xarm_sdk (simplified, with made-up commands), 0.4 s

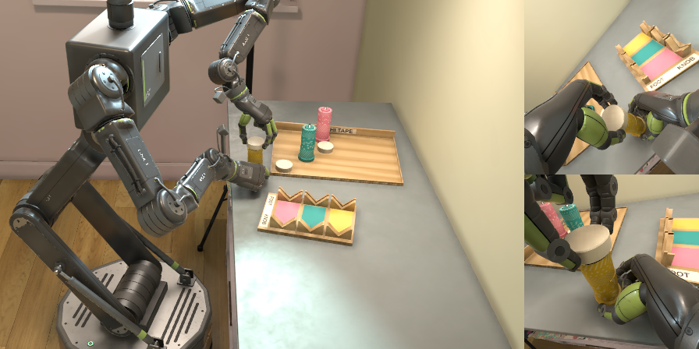R 364 90 13, -6 71 -70, 100 8 0, 29, tips 16 17 124, 16 77 125, 6 45 63, -10 43 56, -22 42 51. L 364 93 129, 0 0 -100, -100 2 0, 43, tips 16 -17 124, 24 -74 125, 5 -75 125, -10 -41 58, -22 -40 53. Base. Camera 646 -1458 1081, -14 82 -56, 98 20 5
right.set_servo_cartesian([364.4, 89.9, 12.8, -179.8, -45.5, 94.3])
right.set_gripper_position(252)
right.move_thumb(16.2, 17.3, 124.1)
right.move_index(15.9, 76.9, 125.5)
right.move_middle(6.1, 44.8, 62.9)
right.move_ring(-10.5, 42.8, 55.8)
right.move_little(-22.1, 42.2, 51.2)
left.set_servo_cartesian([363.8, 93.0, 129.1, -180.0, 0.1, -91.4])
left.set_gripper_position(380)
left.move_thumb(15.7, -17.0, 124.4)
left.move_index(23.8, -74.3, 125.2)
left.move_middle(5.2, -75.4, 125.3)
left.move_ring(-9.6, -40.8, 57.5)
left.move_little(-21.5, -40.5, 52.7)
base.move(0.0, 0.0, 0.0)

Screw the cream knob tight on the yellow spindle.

right.set_servo_cartesian([364.3, 90.7, 12.8, -179.7, -45.5, 94.3])
right.set_gripper_position(118)
right.move_thumb(17.8, 47.3, 116.2)
right.move_index(18.7, 47.4, 117.2)
right.move_middle(6.1, 44.8, 62.8)
right.move_ring(-9.8, 42.4, 56.0)
right.move_little(-21.4, 41.3, 51.9)
left.set_servo_cartesian([362.8, 93.4, 129.7, -179.3, 0.0, -134.3])
left.set_gripper_position(247)
left.move_thumb(16.3, -47.0, 116.4)
left.move_index(22.1, -59.5, 122.2)
left.move_middle(5.4, -59.4, 120.4)
left.move_ring(-9.7, -41.3, 56.9)
left.move_little(-21.5, -41.4, 50.8)
base.move(-0.1, 0.0, 0.0)
